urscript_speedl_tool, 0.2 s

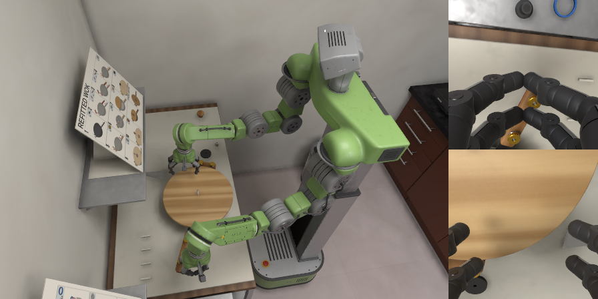R -153 1150 814, -10 99 5, -99 -9 -11, 87, tips 18 -55 147, 18 48 146, -18 49 146, -18 -47 146. L -83 1122 370, -14 99 -4, -96 -15 -25, 0, tips 18 6 146, 18 -6 146, -18 -6 146, -18 7 146. Base. Camera 1327, 2 78 63, 100 -2 0

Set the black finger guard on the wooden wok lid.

speedl(in_tool([-0.140, -0.078, 0.057, 0.13, -0.15, 0.30]), a=5) # right
rq_move(112) # right
set_thumb([0.000, 0.032, 0.001]) # right
set_index([0.000, -0.020, -0.020]) # right
set_middle([0.000, -0.024, -0.018]) # right
set_ring([0.000, 0.019, -0.021]) # right
speedl(in_tool([0.000, 0.000, 0.000, 0.00, 0.00, 0.00]), a=5) # left
rq_move(255) # left
set_thumb([0.000, 0.000, 0.000]) # left
set_index([0.000, 0.000, 0.000]) # left
set_middle([0.000, 0.000, 0.000]) # left
set_ring([0.000, 0.000, 0.000]) # left
set_base([0.000, 0.000, 0.00])
